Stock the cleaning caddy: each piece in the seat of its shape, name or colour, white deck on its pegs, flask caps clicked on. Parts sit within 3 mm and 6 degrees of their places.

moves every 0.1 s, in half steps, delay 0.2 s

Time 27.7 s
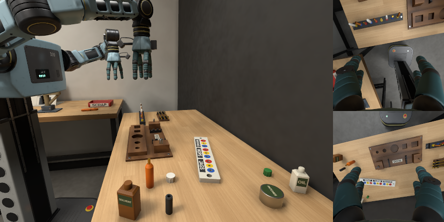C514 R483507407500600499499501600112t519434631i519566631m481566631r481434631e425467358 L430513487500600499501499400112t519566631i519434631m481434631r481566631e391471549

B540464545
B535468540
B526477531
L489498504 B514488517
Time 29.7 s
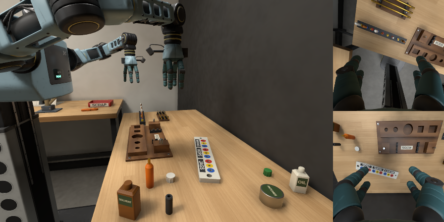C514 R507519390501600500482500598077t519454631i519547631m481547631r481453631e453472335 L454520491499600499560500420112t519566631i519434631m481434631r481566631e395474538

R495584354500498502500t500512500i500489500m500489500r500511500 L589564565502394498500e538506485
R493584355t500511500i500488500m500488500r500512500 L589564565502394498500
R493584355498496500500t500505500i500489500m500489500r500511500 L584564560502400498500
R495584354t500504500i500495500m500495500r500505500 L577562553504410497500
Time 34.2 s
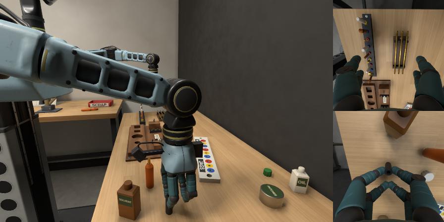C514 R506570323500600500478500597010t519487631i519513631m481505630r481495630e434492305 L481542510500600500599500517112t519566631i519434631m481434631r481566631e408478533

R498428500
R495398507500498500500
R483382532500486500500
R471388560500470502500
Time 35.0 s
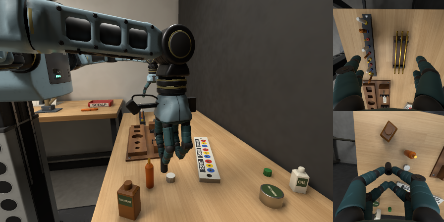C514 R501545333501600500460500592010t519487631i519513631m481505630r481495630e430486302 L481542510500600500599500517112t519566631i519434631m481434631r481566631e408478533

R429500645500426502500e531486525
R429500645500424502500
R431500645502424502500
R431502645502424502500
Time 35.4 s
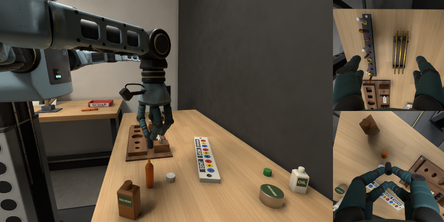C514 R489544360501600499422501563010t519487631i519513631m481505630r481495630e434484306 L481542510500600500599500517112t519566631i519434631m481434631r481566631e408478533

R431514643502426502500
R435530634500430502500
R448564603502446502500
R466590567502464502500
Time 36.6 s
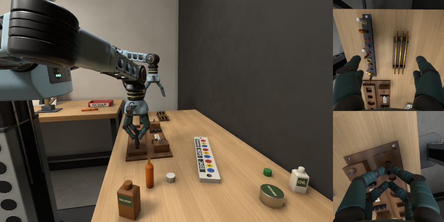C514 R473562392500600500400500509010t519487631i519513631m481505630r481495630e449488322 L481542510500600500599500517112t519566631i519434631m481434631r481566631e408477533

R498504500
R498508500
R498512500
R498512500
R498514498
R498512498
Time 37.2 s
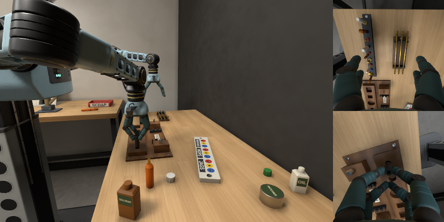C514 R473563393500600500400500509010t519487631i519513631m481505630r481495630e449489322 L481542510500600500599500517112t519566631i519434631m481434631r481566631e408477533

R498510498
hold
hold
hold
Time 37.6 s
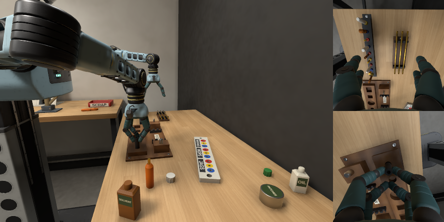C514 R473565393501600500400501509010t519487631i519513631m481505630r481495630e449490322 L481542510500600500599500517112t519566631i519434631m481434631r481566631e408477533

R498500500
R498494500
R496490501
R498486498
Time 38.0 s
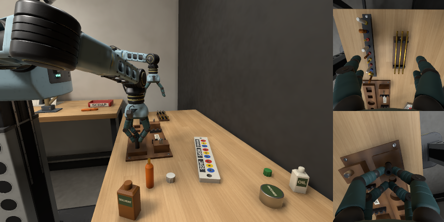C514 R473565393500600500400501509010t519487631i519513631m481505630r481495630e449490322 L481542510500600500599500517112t519566631i519434631m481434631r481566631e408477533

R498488498
hold
hold
hold
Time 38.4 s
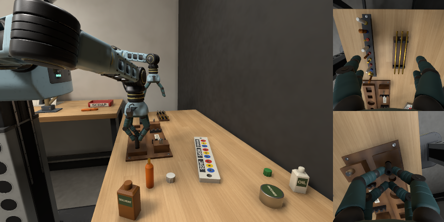C514 R473563393501600500400501509010t519487631i519513631m481505630r481495630e449489322 L481542510500600500599500517112t519566631i519434631m481434631r481566631e408477533

hold
hold
R498500498
R497500496
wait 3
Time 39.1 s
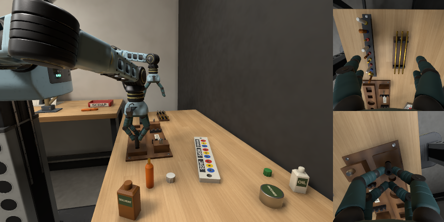C514 R473563392500600500400500509010t519487631i519513631m481505630r481495630e449489322 L481542510500600500599500517112t519566631i519434631m481434631r481566631e408477533

hold
R498500498
R498504498
R498508498
R498512498
R498514498
hold
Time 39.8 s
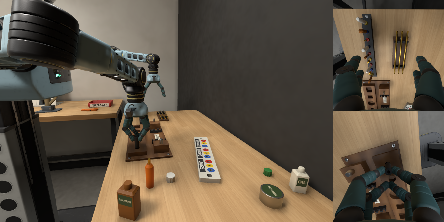C514 R473564392500600500400500509010t519487631i519513631m481505630r481495630e449490322 L481542510500600500599500517112t519566631i519434631m481434631r481566631e408477533

hold
R498506498
hold
hold
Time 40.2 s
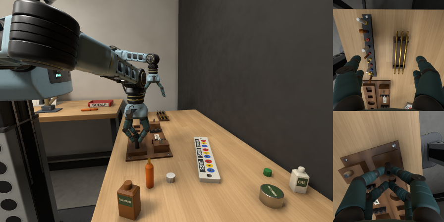C514 R473565392501600500400501509010t519487631i519513631m481505630r481495630e449490322 L481542510500600500599500517112t519566631i519434631m481434631r481566631e408477533

R498500498
R498496498
R498490498
R498488498
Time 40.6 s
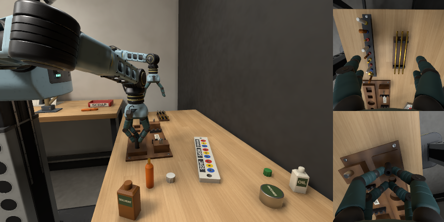C514 R473564392500600500400501509010t519487631i519513631m481505630r481495630e449490322 L481542510500600500599500517112t519566631i519434631m481434631r481566631e408477533

hold
hold
R498496500
hold
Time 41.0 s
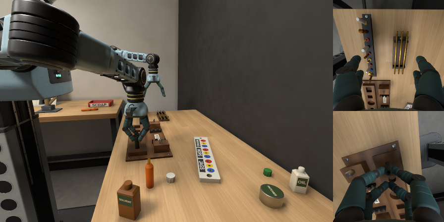C514 R473563392501600500400501509010t519487631i519513631m481505630r481495630e449489322 L481542510500600500599500517112t519566631i519434631m481434631r481566631e408477533

hold
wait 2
R500500500
R500504500
R500508500
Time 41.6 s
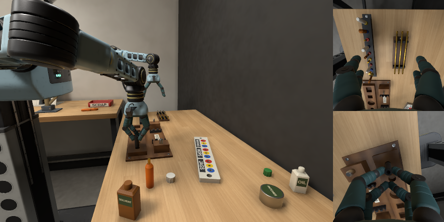C514 R473563392500600500400500509010t519487631i519513631m481505630r481495630e449489322 L481542510500600500599500517112t519566631i519434631m481434631r481566631e408477533

R498512498
R498512498t500512495i501479489
R498510498
hold
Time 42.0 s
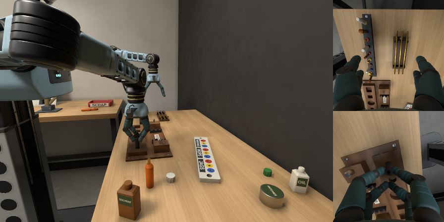C514 R473565392500600500400500509010t519487631i519513631m481505630r481495630e449490322 L481542510500600500599500517112t519566631i519434631m481434631r481566631e408477533

hold
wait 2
R498506498t500506498i500489496m500492496r500508496
R498514498t500501500i500501500m500499500r500499500
R498514500t500498500i500502500m500502500r500498500
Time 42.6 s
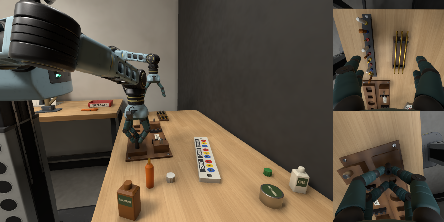C514 R473565392500600500400500509010t519486631i519512631m481505630r481495630e449490322 L481542510500600500599500517112t519566631i519434631m481434631r481566631e408477533

Rt500496500i500504500m500504500r500496500
R498488500t500489500i500509499m500515500r500486500
R499470494t500479500i500520500m500525501r500476501
R508454468t500485500i500516500
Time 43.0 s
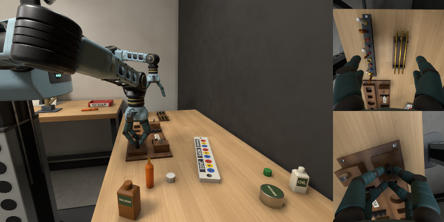C514 R473567392500600500400500509017t519483631i519516631m481508630r481491630e449491322 L481542510500600500599500517112t519566631i519434631m481434631r481566631e408477533

R521448435500498500500m500515500r500485500
R532450400500496500500
R540454375 L498498498
R544458362500496500500
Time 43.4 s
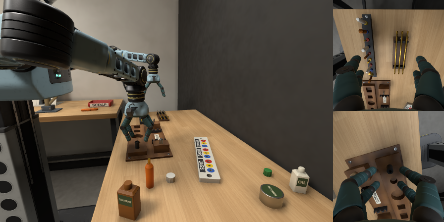C514 R476560386501600500400501508049t519467631i519532631m481531631r481469631e445488315 L481542510500600500599500517112t519566631i519434631m481434631r481566631e408477533

R545460359500496500500m500501500r500499500
R544466364500496500500
R540472377498496500500
R531486405498496500500
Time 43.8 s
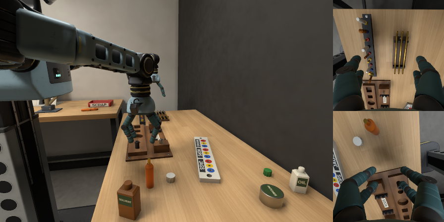C514 R483553364500600501400500506050t519467631i519533631m481533631r481467631e433487304 L481542510500600500599500517112t519566631i519434631m481434631r481566631e408477533

R519500436
R510506466
hold
hold
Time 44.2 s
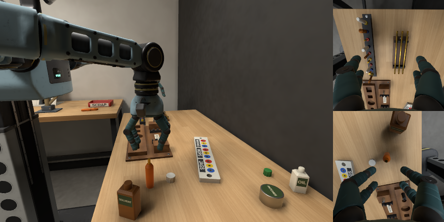C514 R489551348500600501400500504050t519467631i519533631m481533631r481467631e428488301 L481542510500600500599500517112t519566631i519434631m481434631r481566631e408477533

hold
hold
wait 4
R496514501t500505500i500495500m500495500r500505500
R496532501
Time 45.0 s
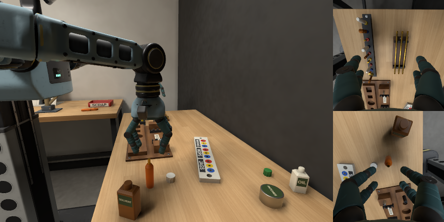C514 R489552347500600500400500504050t519467631i519533631m481533631r481467631e428488301 L481542510500600500599500517112t519566631i519434631m481434631r481566631e408477533

R498548500t500505500i500495500m500495500r500505500e507504505 Le502500498
R498552500t500505500i500495500m500495500r500505500
R500548500500500498500t500505500i500495500m500495500r500505500
R498542500t500505500i500494500m500495500r500505500
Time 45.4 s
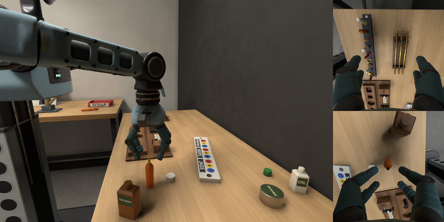C514 R489558347500600500400500504040t519472631i519528631m481528631r481472631e429489302 L481542510500600500599500517112t519566631i519434631m481434631r481566631e408477533

R498532498t500505500i500494500m500495500r500505500
R496520501t500505500i500494500m500495500r500505500
Rt500505500i500494500m500495500r500505500
R498502500t500505500i500494500m500495500r500505500
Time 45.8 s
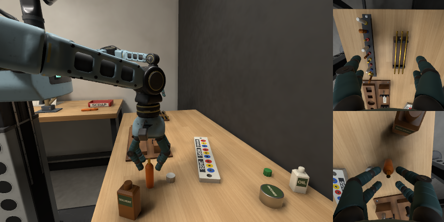C514 R489565347500600500400500504027t519478631i519521631m481522631r481478631e430490302 L481542510500600500599500517112t519566631i519434631m481434631r481566631e408477533

Rt500505500i500494500m500495500r500505500
Rt500505500i500494500m500495500r500505500
Rt500499500i500500499m500495500r500505500
Ri500500499m500495500r500505500
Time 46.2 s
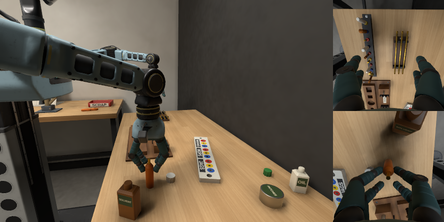C514 R489565347500600500400500504019t519483632i519517632m481517631r481483631e430490302 L481542510500600500599500517112t519566631i519434631m481434631r481566631e408477533

Rt500499499m500495500r500505500
Rm500495500r500505500
Rm500495500r500505500
Rm500495500r500505500
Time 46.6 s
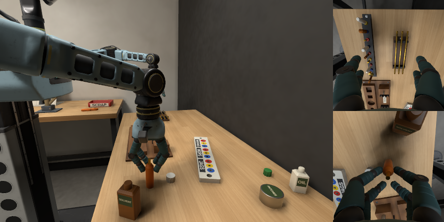C514 R489565347500600500400500504021t519481631i519518631m481510631r481490631e430490302 L481542510500600500599500517112t519566631i519434631m481434631r481566631e408477533

Rm500495500r500505500
Rt500502500i500496499m500497499r500503499
Rt500507498i500488496m500491495r500509495
Rt500511496i500482493m500484491r500516491
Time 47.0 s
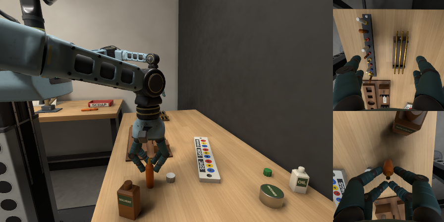C514 R489565347500600500400500504020t519481631i519518631m481507631r481493631e430490302 L481542510500600500599500517112t519566631i519434631m481434631r481566631e408477533

R498496500t500512495i500481492m500483490r500517490
R498492500t500513495i500481492m500483491r500517491
R498480500
R498464500t500512496
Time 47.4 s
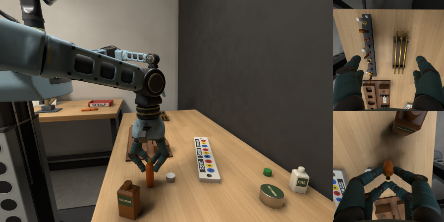C514 R489565347500600500400500504016t519483630i519516631m481505630r481495630e430490302 L481542510500600500599500517112t519566631i519434631m481434631r481566631e408477533

R495436507
R490414522
R480412557500502500500
R470430593e531474523
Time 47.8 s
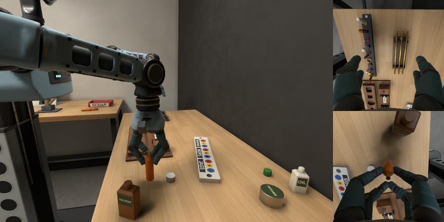C514 R488554349501600500400501504016t519483630i519516631m481505630r481495630e429488301 L481542510500600500599500517112t519566631i519434631m481434631r481566631e408477533

R462458623
R458480638500504502500
R453494643500504502500
R454498645500504502500
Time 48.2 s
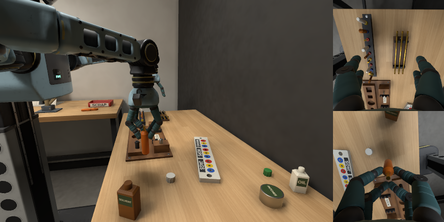C514 R483547366501600500400501505016t519483630i519516631m481505630r481495630e435484306 L481542510500600500599500517112t519566631i519434631m481434631r481566631e408478533

R454502645500504500500
R455508641e571490597
R460528623502504500500
R466548600
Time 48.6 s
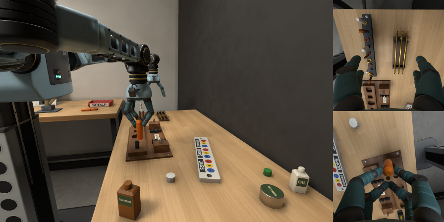C514 R476547390501600499400501507016t519483630i519516631m481505630r481495630e448483320 L481542510500600500599500517112t519566631i519434631m481434631r481566631e408478533

R478558565
R486552535
R494534511
hold
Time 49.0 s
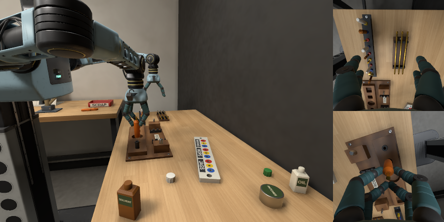C514 R471555404501600499400501509016t519483630i519516631m481505630r481495630e454485331 L481542510500600500599500517112t519566631i519434631m481434631r481566631e408478533

hold
hold
hold
hold
hold
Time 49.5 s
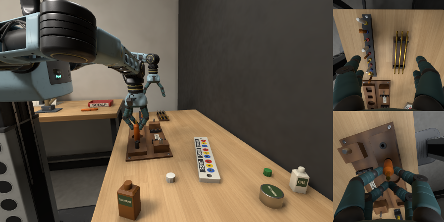C514 R471557404501600500400501509016t519483630i519516631m481505630r481495630e454486331 L481542510500600500599500517112t519566631i519434631m481434631r481566631e408478533

R500500498
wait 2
R498504498
R498508498
R496512499
R498514498
R498514498
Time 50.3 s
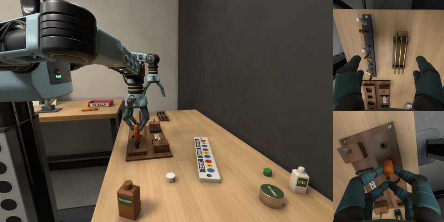C514 R471558404501600500400501509016t519483630i519516631m481505630r481495630e454487331 L481542510500600500599500517112t519566631i519434631m481434631r481566631e408478533

R498514498
hold
R498504498
hold
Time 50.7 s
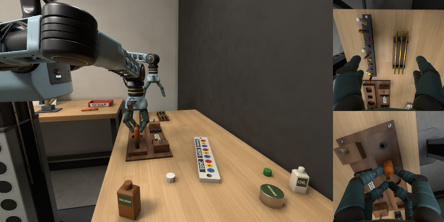C514 R471561404501600500400501509016t519483630i519516631m481505630r481495630e454488332 L481542510500600500599500517112t519566631i519434631m481434631r481566631e408478533

hold
R498508498t500506498i500490496m500491496r500509496
R498514498t500499500i500499500m500499500r500499500
R498514498t500498500i500502500m500502500r500498500
Rt500496500i500504500m500504500r500496500
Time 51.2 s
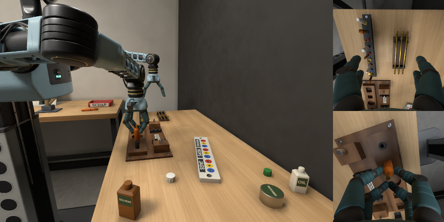C514 R471562404501600500400501509017t519483630i519516631m481506630r481494630e454488332 L481542510500600500599500517112t519566631i519434631m481434631r481566631e408478533

R498486498t500490500i500511500m500516500r500485500
R498466498t500477500i500522499m500529500r500472500
R500444498t500483501i500517500
R500432488500494500500t500491500m500518500r500482500
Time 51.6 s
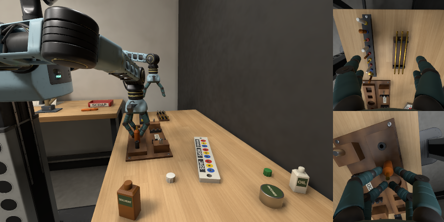C514 R471562404501600500400501509031t519476631i519523631m481514631r481486631e454488331 L481542510500600500599500517112t519566631i519434631m481434631r481566631e408478533

R503440449500476500500
R506454403500456500500
R509476364500440500500m500502500r500498500e430492395
R512490343500430500500e415502392
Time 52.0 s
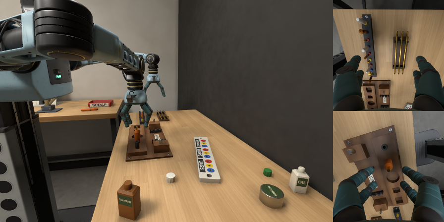C514 R472552400501600500400501501058t519463631i519537631m481536631r481464631e450484324 L481542510500600500599500517112t519566631i519434631m481434631r481566631e408478533

R512498337498426502500e406506397
R514500335498424500500
R514500335498424500500
R514500335498424500500
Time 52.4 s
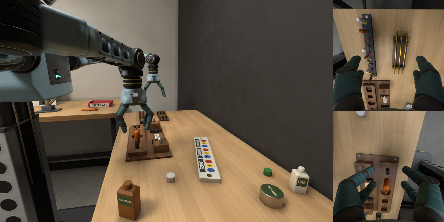C514 R475550371500600501410501457058t519463631i519537631m481537631r481463631e435485306 L481542510500600500599500517112t519566631i519434631m481434631r481566631e408478533

R512500333498424500500
R512502335498424500500
R511504341498428498500
R511506353498434498500
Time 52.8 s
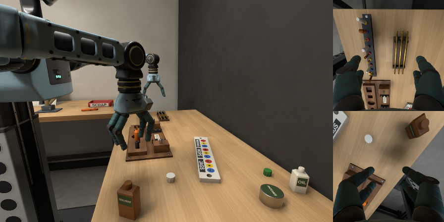C514 R478550347500600501433501426058t519463631i519537631m481537631r481463631e418489295 L481542510500600500599500517112t519566631i519434631m481434631r481566631e408478533

R507512387498448498500
R504518424498464500500
R501516459
hold
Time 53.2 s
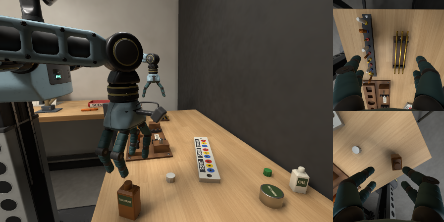C514 R480551324500600501463501407058t519463631i519537631m481537631r481463631e409490292 L481542510500600500599500517112t519566631i519434631m481434631r481566631e408478533

R499502496498498498500
hold
R498500500
hold
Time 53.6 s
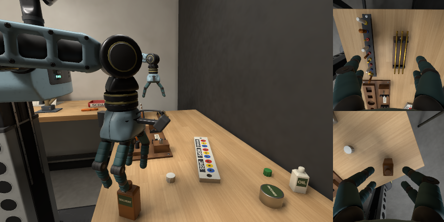C514 R480553321500600500469500405058t519463631i519537631m481537631r481463631e409490292 L481542510500600500599500517112t519566631i519434631m481434631r481566631e408478532

R498508500t500505500i500495500m500495500r500505500
R498520502
R498536502t500505500i500495500m500495500r500505500
R498546502t500505500i500495500m500495500r500505500
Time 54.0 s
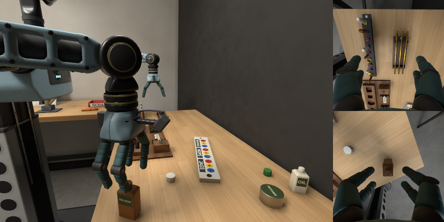C514 R480554321500600500469500405052t519466631i519534631m481534631r481466631e409490292 L481542510500600500599500517112t519566631i519434631m481434631r481566631e408478533

R498548500t500505500i500495500m500495500r500505500
R498544500t500505500i500495500m500495500r500505500
R498534500t500505500i500495500m500495500r500505500
R498522500t500505500i500495500m500495500r500505500
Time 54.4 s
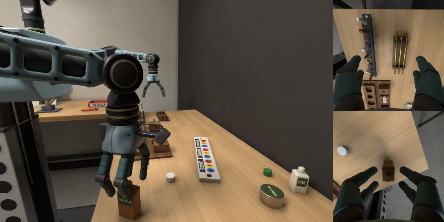C514 R480561321500600500469500405043t519471631i519530631m481530631r481470631e410491293 L481542510500600500599500517112t519566631i519434631m481434631r481566631e408478533

R498512500t500505500i500495500m500495500r500505500
Rt500505500i500495500m500495500r500505500
Rt500505500i500495500m500495500r500505500
Rt500505500i500495500m500495500r500505500
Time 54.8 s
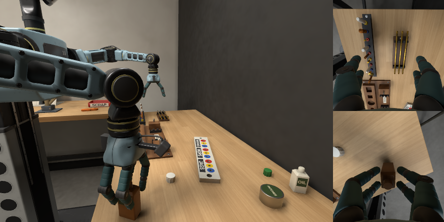C514 R480565321500600500469500405031t519477631i519524631m481524631r481476631e411491293 L481542510500600500599500517112t519566631i519434631m481434631r481566631e408478533

Rt500499500i500499500m500495500r500502500
Rt500504499i500493498m500493498r500507498
Rt500509497i500485495m500486495r500514495
Rt500514495i500479492m500481492r500520492
